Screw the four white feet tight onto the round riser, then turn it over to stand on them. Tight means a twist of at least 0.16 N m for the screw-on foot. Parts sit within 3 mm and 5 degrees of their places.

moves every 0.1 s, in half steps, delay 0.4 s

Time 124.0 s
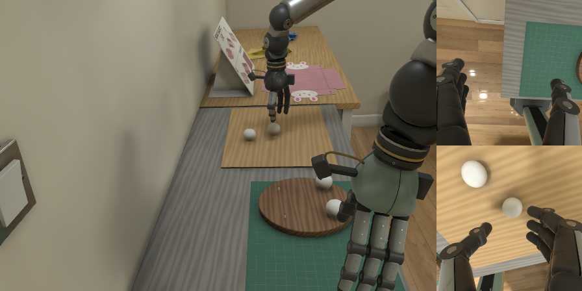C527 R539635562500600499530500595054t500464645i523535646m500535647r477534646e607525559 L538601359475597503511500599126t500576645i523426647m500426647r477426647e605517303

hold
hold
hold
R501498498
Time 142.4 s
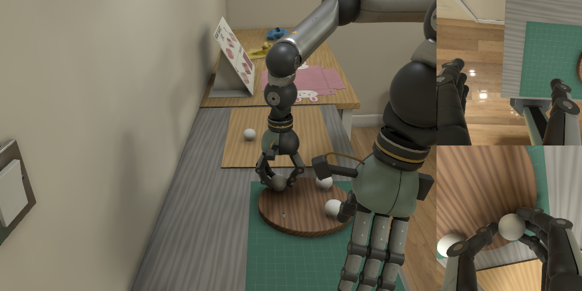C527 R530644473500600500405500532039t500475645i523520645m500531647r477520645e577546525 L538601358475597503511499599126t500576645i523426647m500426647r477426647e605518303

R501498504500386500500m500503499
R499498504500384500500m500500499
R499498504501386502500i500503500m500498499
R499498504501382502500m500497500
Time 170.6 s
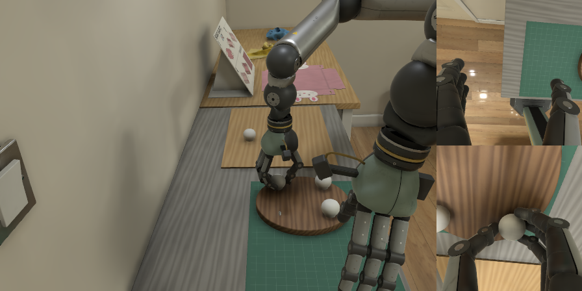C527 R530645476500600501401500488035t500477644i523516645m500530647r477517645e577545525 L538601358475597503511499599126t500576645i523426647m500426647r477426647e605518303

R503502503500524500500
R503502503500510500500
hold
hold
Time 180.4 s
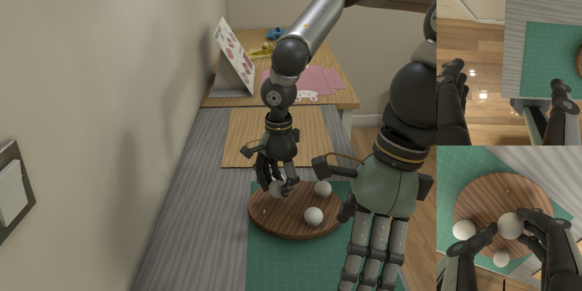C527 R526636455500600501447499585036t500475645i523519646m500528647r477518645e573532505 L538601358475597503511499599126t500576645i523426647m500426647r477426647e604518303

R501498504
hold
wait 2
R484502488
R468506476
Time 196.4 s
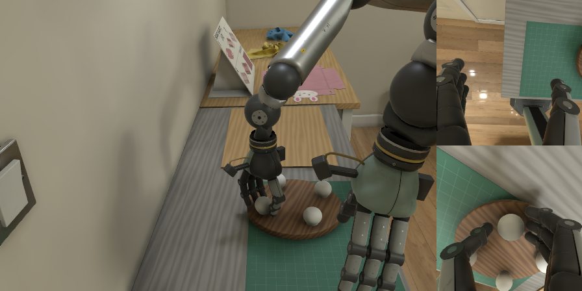C527 R517644450500600500449500586050t500466644i523532646m500533646r477532646e572530487 L538601358475597503511499599126t500576645i523426647m500426647r477426647e605517303

Rt500509500i500491500m500491500r500495500e497516503
R502498501500504500500t500509500i500496500m500495500r500495500
Rt500504500i500496500m500501500r500495500
R502498501500506500500t500499500i500497500m500501500r500495500e497516505
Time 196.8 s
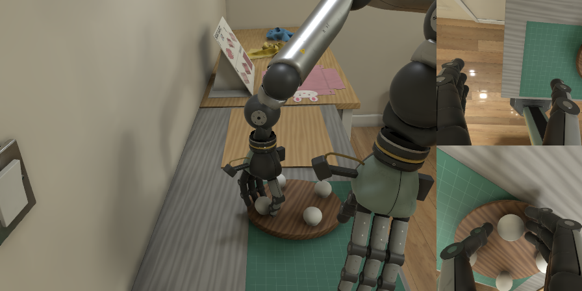C527 R517645450500600500450500587048t500466645i523531646m500532646r477531647e572531487 L538601358475597503511499599126t500576645i523426647m500426647r477426647e605518303

R502498501500526500500t500505499i500498500m500495499r500498500e496526507
R501498502500550500500t500515495i500494498m500489498r500495498
R499498502498580501500t500525491i500489497m500484496r500490497
R499498502498604501500t500525490i500489497m500483496r500490497
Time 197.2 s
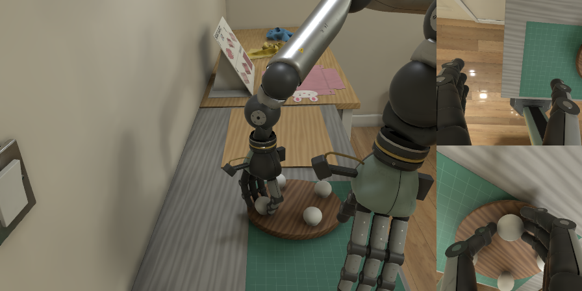C527 R517644450500600500452500588039t500473645i523525646m500529647r477525646e572532489 L538601358475597503511499599126t500576645i523426647m500426647r477426647e605518303

R499498502500616500500t500521492m500481495
R501498504499618498500i500497500m500479495r500492498
R501498504498616501500t500517494i500499500m500481496r500493498
R502498506498614501500t500515495i500501500m500483496r500495499
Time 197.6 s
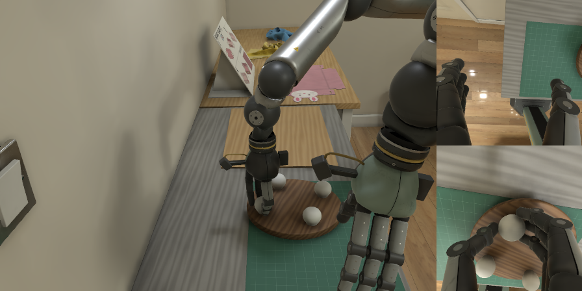C527 R517645449500600500487500599036t500476644i523519645m500530647r477520645e571537491 L538601358475597503511499599126t500576645i523426647m500426647r477426647e605518303

R502498506498616501500t500513496i500501500m500485497r500496499
R502498506498616501500t500512496m500484496r500497499e501520502
R504498507498616501500i500501500
R504498507500614500500t500511497i500502501m500485497e499518498
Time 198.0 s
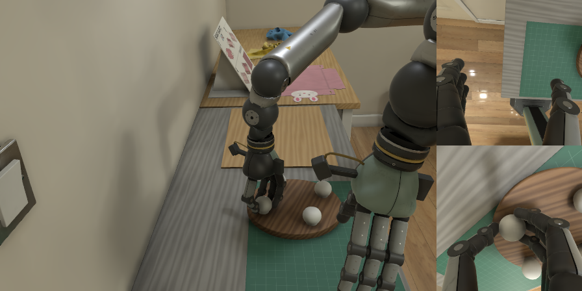C527 R516645450500600500575500566035t500477644i523516644m500530647r477519645e571544493 L538601358475597503511499599126t500576645i523426647m500426647r477426647e605518303

R504500505500612500500r500497499e501514496
R506498505498612501500e499504502
R506498505498614501500e501500502
R506500505498612501500e498502501
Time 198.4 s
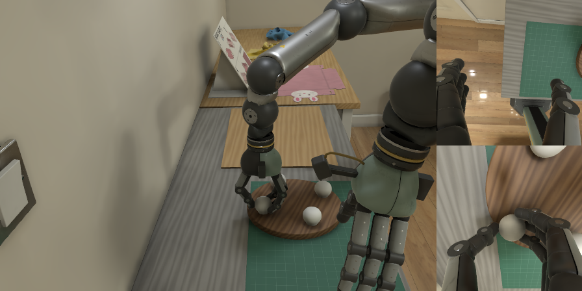C527 R516645451500600500599500485036t500477644i523517644m500530647r477520645e571549495 L538601358475597503511499599126t500576645i523426647m500426647r477426647e605517303

R507498502500614500500e501506498
R507498502500612500500t500510497m500486497r500498500e501502496
R506498500498614501500t500509497e500500500
R506498500498612501500e499498498
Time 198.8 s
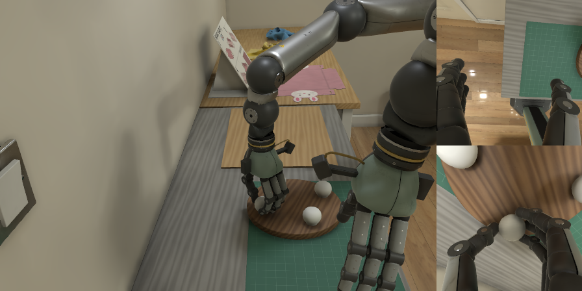C527 R516645451500600500563500422036t500476644i523518645m500530647r477520645e571550496 L538601358475597503511499599126t500576645i523426647m500426647r477426647e605517303

R508498498498614501500t500508497r500498499e499498496
R506498498500614500500e501496489
R506498498498614499500t500508498e498498492
R505498496498612499500t500510497e501496491
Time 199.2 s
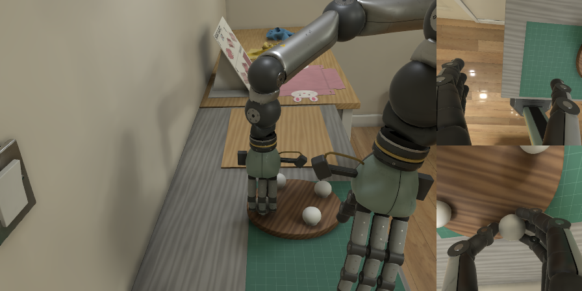C527 R517645451500600500483500401036t500476645i523518645m500530647r477520646e571550498 L538601358475597503511499599126t500576645i523426647m500426647r477426647e605517303

R503498497498614501500i500499499e497500490
R503498497500616500500r500497499
R501498498500606500500
R502498499500558500500t500511497i500499500m500485497
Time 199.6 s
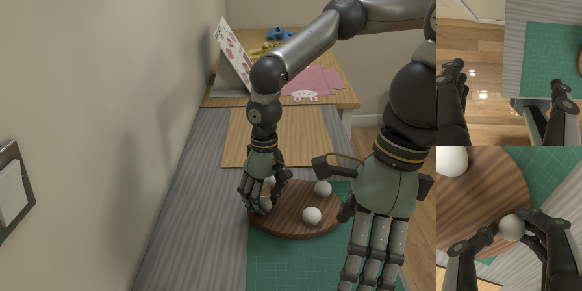C527 R518645451500600500415500448036t500476644i523518645m500530647r477520646e571549497 L538601358475597503511499599126t500576645i523426647m500426647r477426647e605517303

R502498501498518501500
hold
R503498503500500500500
Rt500507498m500490498r500498500
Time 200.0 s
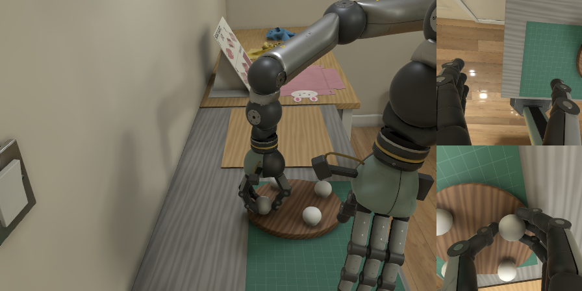C527 R518645450500600500405500533036t500476644i523518645m500530647r477520645e571551496 L538601358475597503511499599126t500576645i523426647m500426647r477426647e605517303

R502498501500502500500t500502500i500499500m500498500r500499500e500492492
Rt500499500i500501500m500501500r500501500e500492494
R502498501500500500500
R504498501500490500500t500499500i500502500m500501500r500501500e497492490
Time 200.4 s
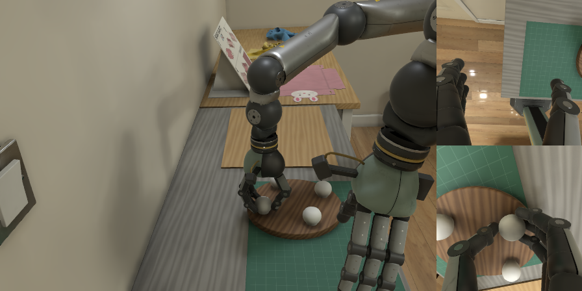C527 R518645450500600500407500535036t500476644i523518645m500530647r477520645e571552497 L538601358475597503511499599126t500576645i523426647m500426647r477426647e605517303

R502498501500470500500t500499500i500502500r500502500e501486491
R503498503500446500500t500496500i500504500m500503500r500504500
R503498503500414500500t500492500i500511501m500506499r500511500
R501498504501392502500t500492500i500511501m500505499r500513500
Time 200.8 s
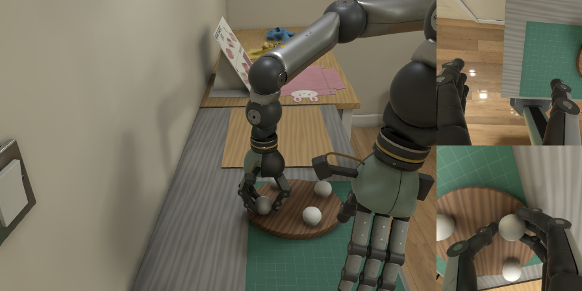C527 R518645450500600500407500536039t500475645i523518645m500532647r477521646e571551496 L538601358475597503511499599126t500576645i523426647m500426647r477426647e605518303

R499496504501384502500i500509501m500502500r500508501e499472490
R500498506500384500500m500499500r500503501
R499498504500384500500m500497500
R501498504500382500500i500502500m500497500r500499500
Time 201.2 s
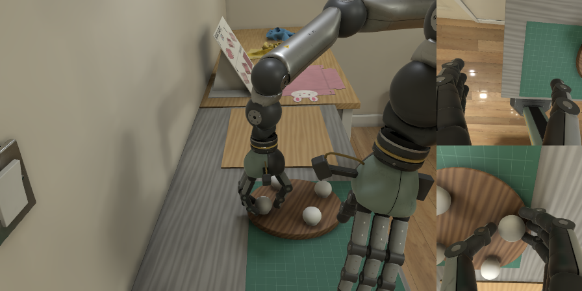C527 R518645450500600500400500497045t500471645i523523645m500534647r477525646e571547496 L538601358475597503511499599126t500576645i523426647m500426647r477426647e605518303

R501496504501384502500m500497500
R501496504501382502500
R502498501502380499500e504468474
R500498500502382501500
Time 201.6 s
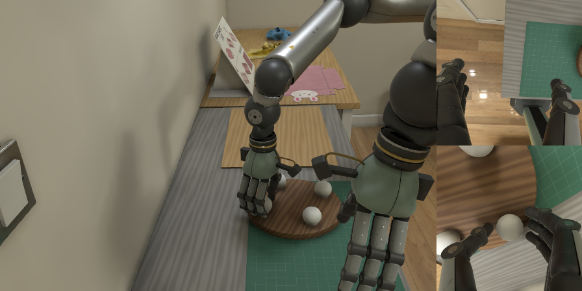C527 R517645451500600500439500421052t500466645i523531646m500536647r477534647e571541494 L538601358475597503511499599126t500576645i523426647m500426647r477426647e605517303

R500498500501384502500
R500498500500386500500e502492487
R502498501500388500500e500502492
R502500501500386500500e499508496
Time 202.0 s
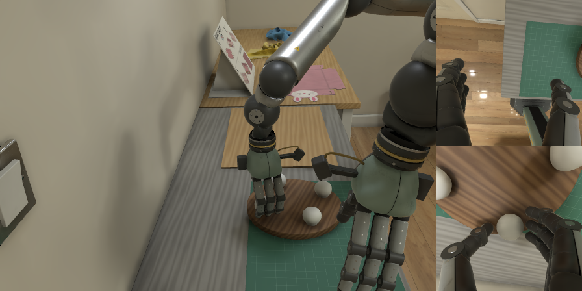C527 R517645451500600500533500405050t500466645i523533646m500533647r477533647e571535491 L538601358475597503511499599126t500576645i523426647m500426647r477426647e605517303

R502498501501386502500e499508496
R502498499501388502500e499508496
R502496499501386502500e499506496
R504498501501388502500e499504496
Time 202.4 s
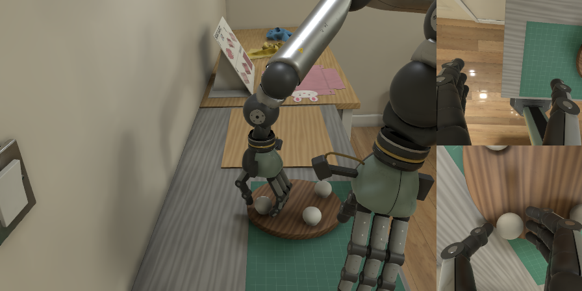C527 R516644451500600500593500463050t500466645i523533646m500533647r477533647e572531488 L538601358475597503511499599126t500576645i523426647m500426647r477426647e605517303

R504500501502388499500e500506494
R502498501502388499500e500504494
R504498501500386500500e499504498
R504498501501384502500e499502498
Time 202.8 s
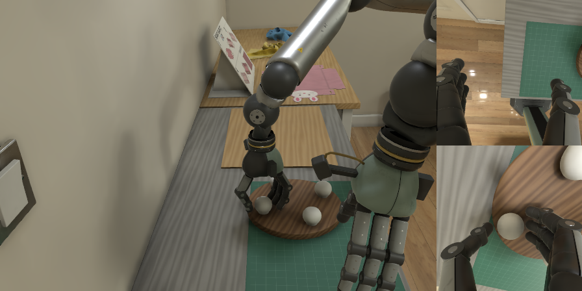C527 R516644450500600500593500536050t500466645i523533646m500533647r477533647e572532489 L538601358475597503511499599126t500576645i523426647m500426647r477426647e605517303

R504500501501386502500e501500496
R502498501500386500500e501498491
R502498501500410500500
R502498501500454500500
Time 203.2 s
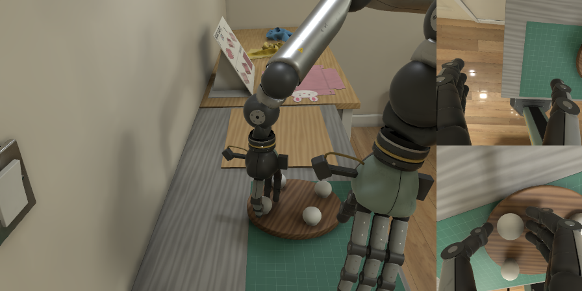C527 R517644450500600500525500597050t500466645i523533646m500533647r477533647e572532489 L538601358475597503511499599126t500576645i523426647m500426647r477426647e605517303

hold
hold
Rt500501500i500499500m500498500r500499500
R503498503501502502500t500505500i500496500m500495500r500495500e497512505
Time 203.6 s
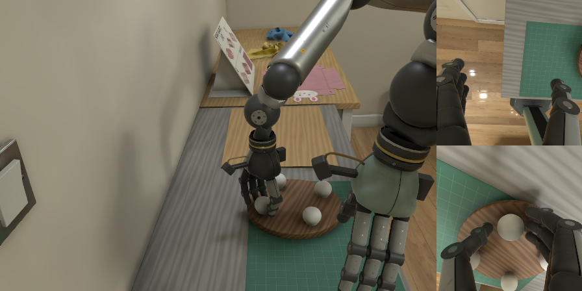C527 R517645450500600500458500591050t500466645i523533646m500533647r477533647e572530488 L538601358475597503511499599126t500576645i523426647m500426647r477426647e605518303

R503498503501504502500t500508500i500492500m500491500r500492500e497516509
R503498503500504500500t500505500i500490500m500494500r500494500e497516503
R502498501500504500500t500505500i500496500m500499499r500495500e498514499
R502498499500508500500t500505500i500496500r500495500e498516499
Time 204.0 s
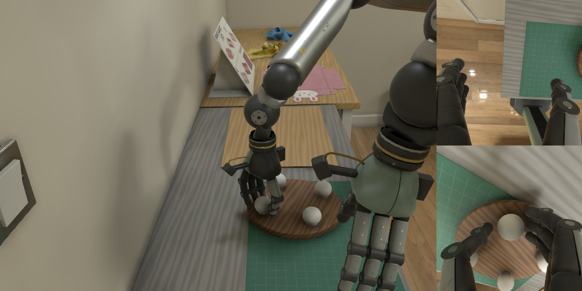C527 R517645450500600500453500588049t500466645i523532646m500532647r477533647e572530487 L538601358475597503511499599126t500576645i523426647m500426647r477426647e605518303

R502498501500526500500t500509497i500497499m500493498r500496499e496526507
R501498502498548501500t500518493i500492497m500486497r500492497e495536516
R499500502498580501500t500524490i500489496m500482495r500489496
R499500502499606498500t500521492i500492498m500482496r500492498
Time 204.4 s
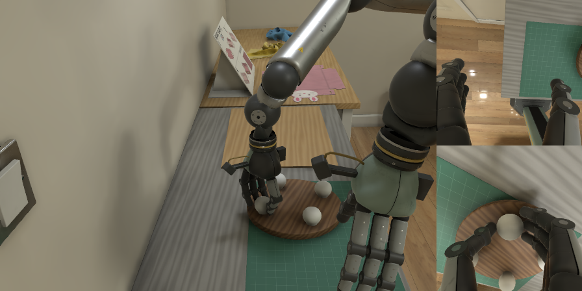C527 R517644450500600500456500590039t500472645i523524646m500529647r477525647e572532489 L538601358475597503511499599126t500576645i523426647m500426647r477426647e605517303

R499500502499616498500i500495499m500479495r500493499
R499500504498612501500t500518494i500498500m500480495r500495499
R500500506498616501500t500516495m500481496r500496499
R500500506498618501500t500514495i500499500r500497499
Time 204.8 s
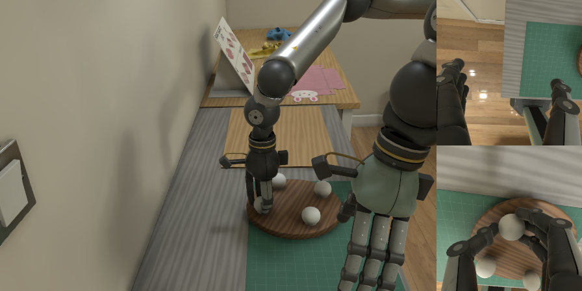C527 R516645450499600500489500599035t500477643i523518644m500529647r477519644e571538492 L538601358475597503511499599126t500576645i523426647m500426647r477426647e605517303

R500500508498620501500t500514495m500482496r500498499
R502500508498620499500t500513496i500500501m500483496
R502500508499618498500t500512497i500501501r500499500e499514498
R504500507500614500500t500511497m500484497e499506498 Le497498503
